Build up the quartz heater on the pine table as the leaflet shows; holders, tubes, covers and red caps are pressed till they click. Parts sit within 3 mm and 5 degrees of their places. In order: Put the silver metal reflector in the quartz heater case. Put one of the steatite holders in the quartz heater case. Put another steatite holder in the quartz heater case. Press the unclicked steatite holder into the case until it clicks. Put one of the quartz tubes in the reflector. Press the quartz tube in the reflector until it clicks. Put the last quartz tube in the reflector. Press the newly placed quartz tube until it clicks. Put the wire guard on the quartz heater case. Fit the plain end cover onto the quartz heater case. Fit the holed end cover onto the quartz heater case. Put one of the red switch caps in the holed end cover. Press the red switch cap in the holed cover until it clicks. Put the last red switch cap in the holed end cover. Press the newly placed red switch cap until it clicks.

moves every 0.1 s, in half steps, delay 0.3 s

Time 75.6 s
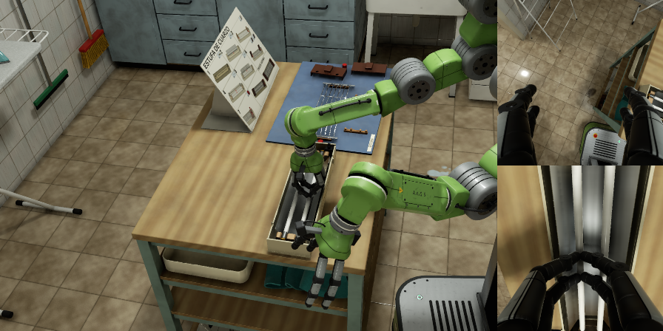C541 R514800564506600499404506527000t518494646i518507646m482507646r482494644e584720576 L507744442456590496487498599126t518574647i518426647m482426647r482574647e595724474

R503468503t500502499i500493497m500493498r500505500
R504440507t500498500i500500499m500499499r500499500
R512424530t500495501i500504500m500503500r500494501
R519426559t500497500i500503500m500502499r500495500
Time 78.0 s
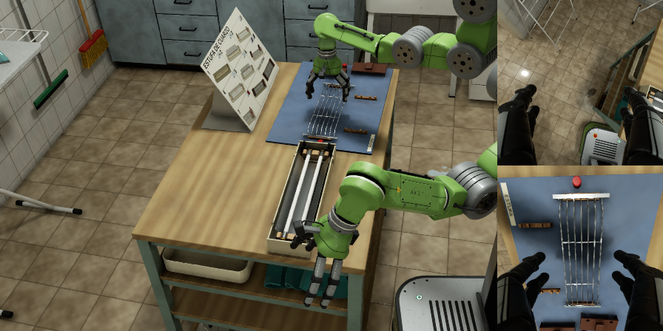C541 R538785666501600499405501530103t518440647i518559647m482560647r482440647e594716611 L506744443456590496487499599126t518574647i518426647m482426647r482574647e596724474

R501532496
R501512496
R501500496501502502500
hold
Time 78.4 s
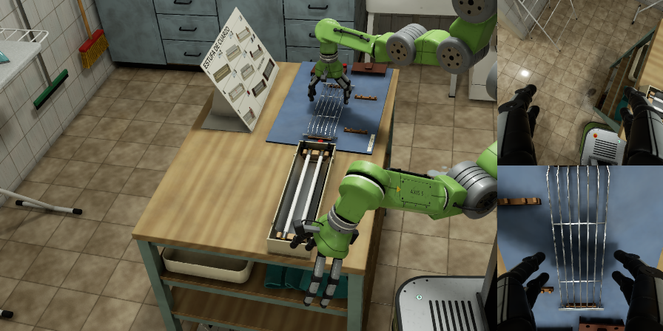C541 R540796674501600499405501530103t518440647i518559647m482560647r482440647e591718618 L506744443456590496487499599126t518574647i518426647m482426647r482574647e596724474

hold
R499516498
R499532496t500503500i500498500m500498500r500503500
R501532496t500505500i500496500m500492500r500505500
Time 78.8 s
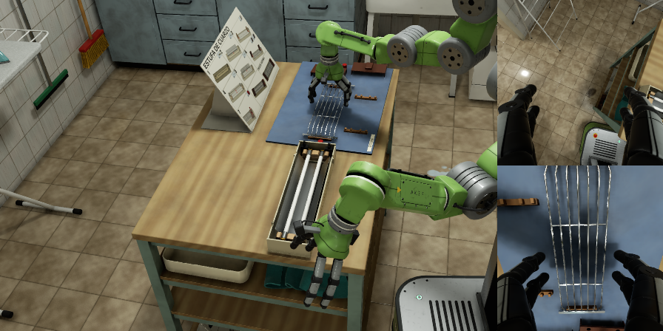C541 R540796673500600500405500531103t518440647i518559647m482560647r482440647e592718618 L506744443456590496487499599126t518574647i518426647m482426647r482574647e596724474

R501520498502498501500m500496500
R501510498t500503500i500496500m500496500r500505500
Rt500502500i500496500m500496500r500505500
Ri500496500r500499500
